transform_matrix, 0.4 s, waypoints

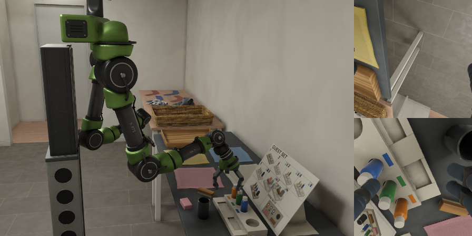R 574 -139 958, 1 0 -100, -89 45 -1, 77, tips 0 -48 145, 12 46 147, -12 47 147. L 281 427 949, 33 35 -88, -94 6 -33, 126, tips 0 75 145, 12 -74 147, -12 -74 147. Base. Camera -13 -1257 1632, 28 92 -28, 96 -28 3
right matrix: -0.448 -0.894 0.006 0.574 -0.894 0.448 0.000 -0.139 -0.003 -0.005 -1.000 0.958; gripper: 0.077; thumb: 0.000 -0.048 0.145; index: 0.012 0.046 0.147; middle: -0.012 0.047 0.147
left matrix: 0.061 -0.941 0.333 0.281 -0.936 0.062 0.346 0.427 -0.346 -0.333 -0.877 0.949; gripper: 0.126; thumb: 0.000 0.075 0.145; index: 0.012 -0.074 0.147; middle: -0.012 -0.074 0.147
base: 0.000 0.000 0.000

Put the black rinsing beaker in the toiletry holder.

right matrix: -0.427 -0.904 0.002 0.497 -0.904 0.427 -0.003 -0.117 0.002 -0.003 -1.000 0.958; index: 0.012 0.047 0.147
left matrix: 0.061 -0.941 0.334 0.281 -0.936 0.062 0.346 0.427 -0.346 -0.333 -0.877 0.949
base: 0.001 0.000 0.000
